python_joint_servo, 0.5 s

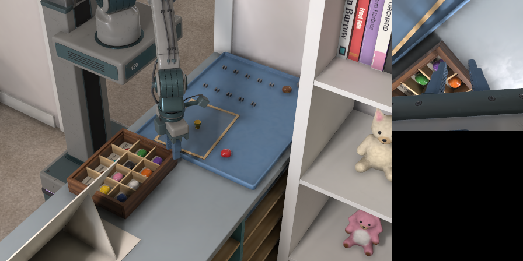R joints 26 46 -18 84 16 52 73, 530 -359 93, 0 -1 -100, 85 -52 1, 34. Torso joints 493. Base. Camera 1302 -1418 1291, -42 63 -65, 84 55 0
arm.servo_j([0.455, 0.801, -0.307, 1.472, 0.279, 0.905, 1.270])
arm.gripper.move(0.034)
torso.move(0.493)
base.move(0.000, 0.000, 0.000)

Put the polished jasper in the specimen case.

arm.servo_j([0.188, 0.823, -0.395, 1.474, 0.367, 0.914, 1.787])
